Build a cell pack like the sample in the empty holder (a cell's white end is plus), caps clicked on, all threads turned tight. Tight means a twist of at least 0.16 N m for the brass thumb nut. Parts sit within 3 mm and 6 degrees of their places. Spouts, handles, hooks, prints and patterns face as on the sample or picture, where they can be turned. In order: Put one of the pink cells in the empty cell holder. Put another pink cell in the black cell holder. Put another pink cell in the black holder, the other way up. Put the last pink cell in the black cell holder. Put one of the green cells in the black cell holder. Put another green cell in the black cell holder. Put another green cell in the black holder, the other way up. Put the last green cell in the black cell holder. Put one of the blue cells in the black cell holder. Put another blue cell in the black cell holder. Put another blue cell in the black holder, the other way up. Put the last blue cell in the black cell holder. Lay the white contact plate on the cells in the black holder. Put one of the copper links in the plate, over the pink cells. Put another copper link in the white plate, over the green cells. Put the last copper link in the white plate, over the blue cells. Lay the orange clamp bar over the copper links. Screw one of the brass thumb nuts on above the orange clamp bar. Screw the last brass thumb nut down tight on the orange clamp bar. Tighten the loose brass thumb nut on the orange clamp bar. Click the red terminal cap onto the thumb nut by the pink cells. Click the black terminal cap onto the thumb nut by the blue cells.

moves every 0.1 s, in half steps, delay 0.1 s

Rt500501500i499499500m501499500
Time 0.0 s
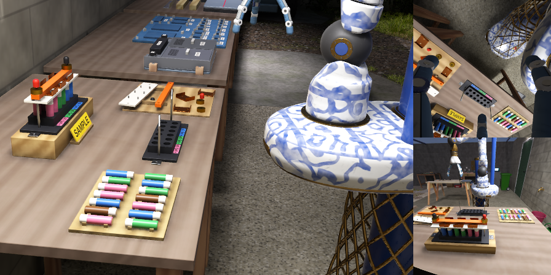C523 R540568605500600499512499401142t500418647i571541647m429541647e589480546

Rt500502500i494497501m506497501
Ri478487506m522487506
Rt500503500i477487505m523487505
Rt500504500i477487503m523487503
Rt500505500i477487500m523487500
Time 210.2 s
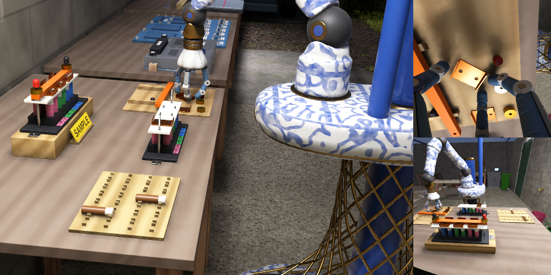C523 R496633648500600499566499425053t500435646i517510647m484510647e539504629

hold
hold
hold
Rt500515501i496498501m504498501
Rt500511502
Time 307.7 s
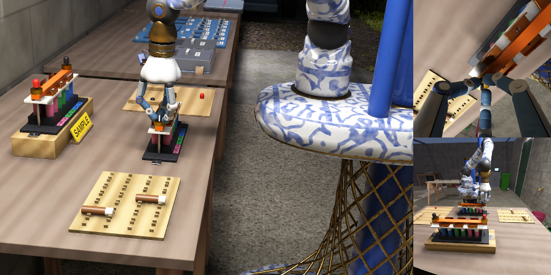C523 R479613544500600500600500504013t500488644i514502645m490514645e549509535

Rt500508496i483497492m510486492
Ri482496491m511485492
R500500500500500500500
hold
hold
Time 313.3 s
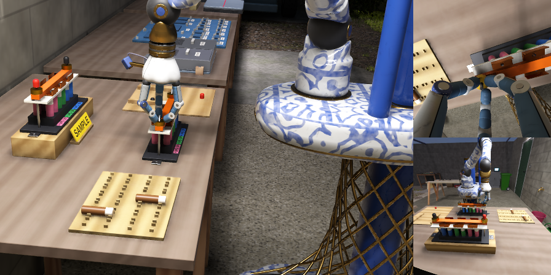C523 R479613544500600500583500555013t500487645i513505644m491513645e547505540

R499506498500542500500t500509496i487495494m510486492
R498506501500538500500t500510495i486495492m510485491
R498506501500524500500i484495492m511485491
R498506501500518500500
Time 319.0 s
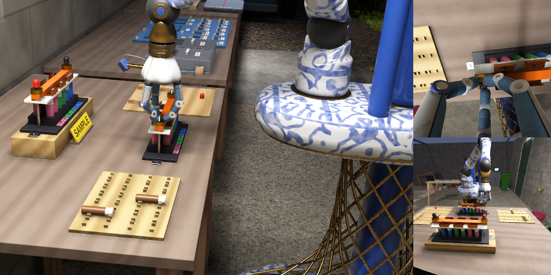C523 R479613544500600500574500567012t500486644i513504644m491512645e546505541

R499506498500550500500t500503499i492499497m505489496
R499506498498552501500t500504499i490499496m506488495
R499504498498552501500i489499496m506487495
R499504498500552500500t500505498i487499495m506485494e507518477
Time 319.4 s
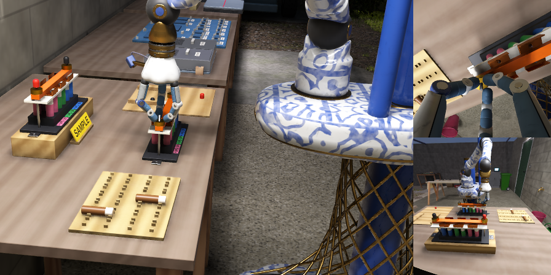C523 R479613544500600500592500539013t500487644i514502644m494515645e547506539

R499504498500552500500i487499494m507484493
R500504497500548500500t500506497i486500494m507483493
R500504497500530500500i485500493m507482492
Rt500507496i483500492m506481492
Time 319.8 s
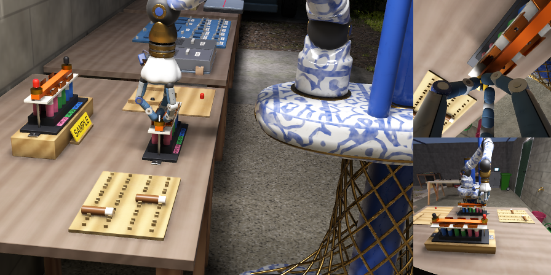C523 R479613544500600500600500503013t500488644i514498644m497517644e549509535

Rt500508496i482500492m507481491
hold
R500500500500500500500
hold
hold
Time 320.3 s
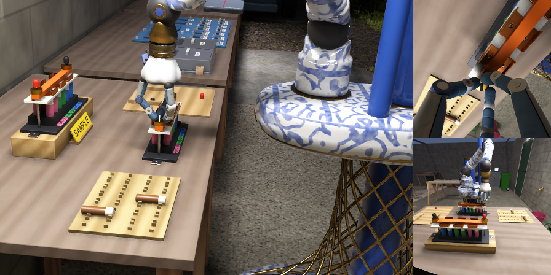C523 R479614544499600501600501498013t500488643i514498644m498517644e549509535

hold
R500500500500500500500
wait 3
Ri484498492m508483492
R499502498t500505497i487500493m505485493
R499502498499500498500t500496501i497506499m495491499
Rt500485503i509513502m482498502
R499502498499502498500t500483503i513515503m478501503
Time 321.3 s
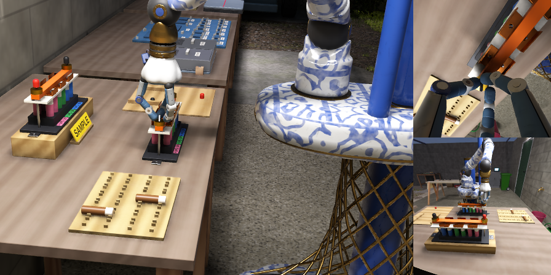C523 R479614544499600500600501498013t500487643i514498643m498516643e549509535

R497502497t500482504i512514503m475501504
R499502498500494500500t500493501i507507501m487501502
R501500502502456499500t500498500m495499500
R501500502502416499500t500501500i501501500m500499500
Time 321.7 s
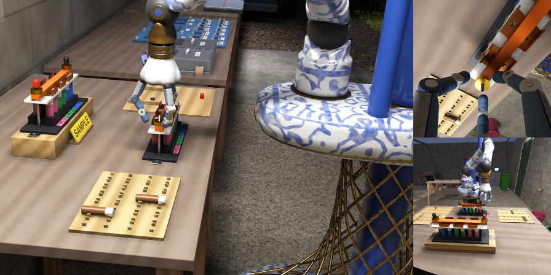C523 R479614543500600500600500503045t500469647i526514646m473516647e548509536

R498498501502396499500
R500498500502392499500
R500500500500390497500
R500500500500392497500
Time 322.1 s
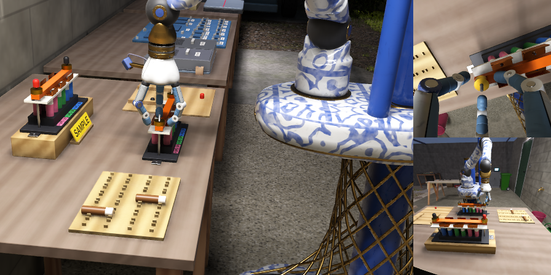C523 R479614543500600500570500571045t500470647i526515646m474515646e546504543

R498500501500392500500
R500498500500398500500
R501498502500436500500
R500500500
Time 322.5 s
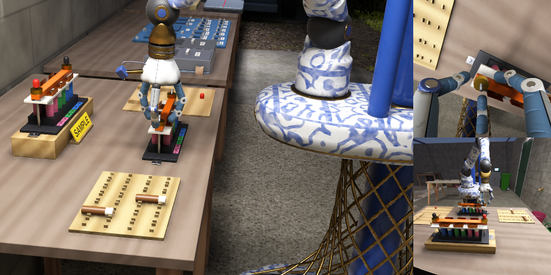C523 R479614543500600500503500600045t500470647i526515646m474515646e543501549

hold
hold
hold
hold
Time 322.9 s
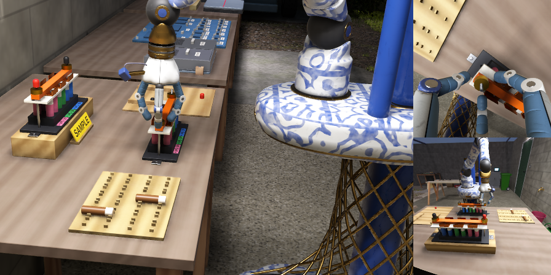C523 R479614543500600500499500600045t500470647i526515646m474515646e543501549

hold
R501504502t500504500i497499500m503498500
R503506500t500506500i496498500m504498500
R502506499m504498500
R500504500500502500500t500506500i496498500m504498500e501506492
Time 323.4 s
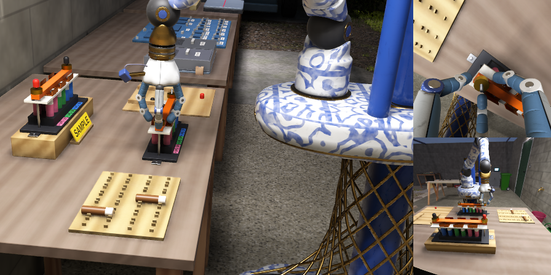C523 R479615543500600500499500600038t500474647i524514646m477514646e543501549

Rt500505500i496498500m504497500
R502500499500504500500t500505500i496498500m504497500
R500498500500514500500t500505500i496498500m504497500
R501500502500524500500t500506500i496498500m504498500
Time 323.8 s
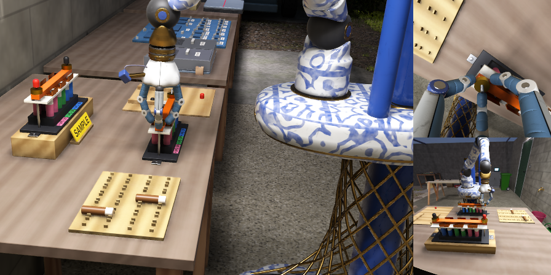C523 R479615543500600500502500600027t500480647i519511646m481511647e543502548

R500500500500530500500t500501499i496498500m504498500
R500500503500532500500t500500499i496497500m504498500
R500500503500532500500t500502499i500499500m501500500
R500500500500532500500t500511496i491496496m509495495
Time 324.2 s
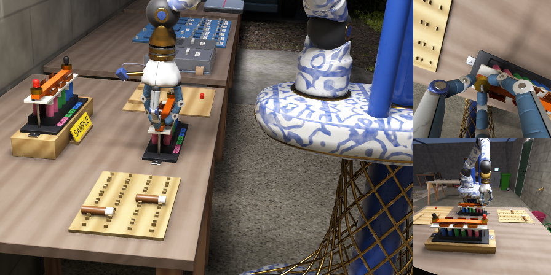C523 R479615543500600500527500596023t500480647i517508647m484509647e544503546

R500500500500530500500t500518492i483493490m517490489
R501500502500530500500i482493490m516489490
R500498503500532500500t500515493m514487491
R500498503498532501500t500517492i479494489m516485489
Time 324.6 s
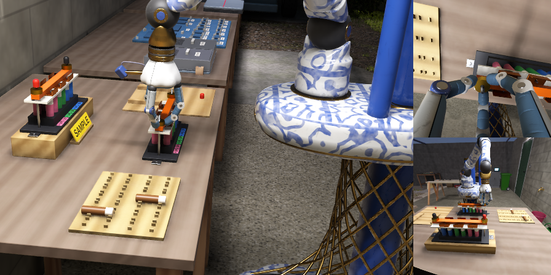C523 R479615543500600500548500588019t500483647i517506646m487511646e545504544

R500498503498532501500t500518491i477494487m518484487
R500498503500530500500t500520489i474493485m520482485
R501498502500520500500i473495485m519481485
Rt500520490i472496485m518480485
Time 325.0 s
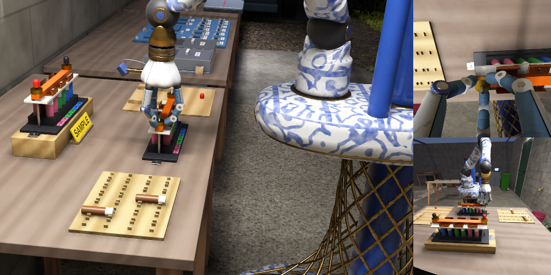C523 R479615543500600500563500577019t500484646i518504646m487512646e545505543

Rt500519490i471497485m518479485
R501500502500500500500
Ri470499485m517478485
hold
